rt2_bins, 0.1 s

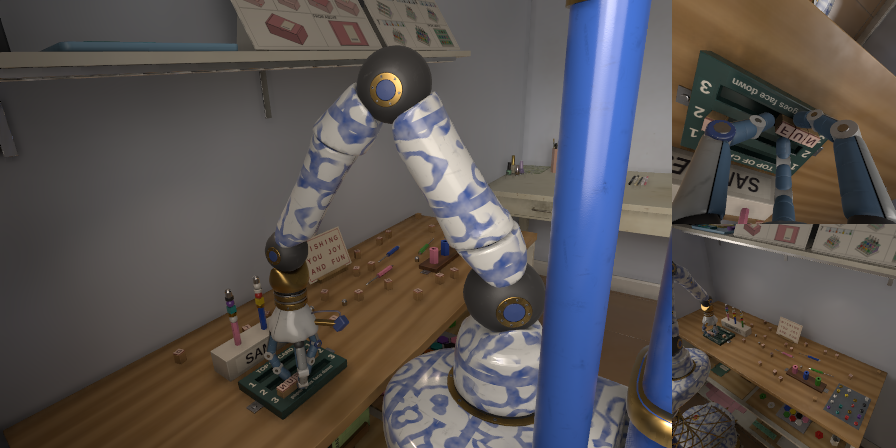R 382 147 36, 0 6 -100, -1 100 6, 27, tips 0 -21 146, 19 10 146, -20 10 146. Base. Camera -132 547 546, 65 -69 -32, -74 -66 -9

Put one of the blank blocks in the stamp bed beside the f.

0 128 128 131 128 128 128 201 128 128 128 128 128 128 128 128 128 128 128 128
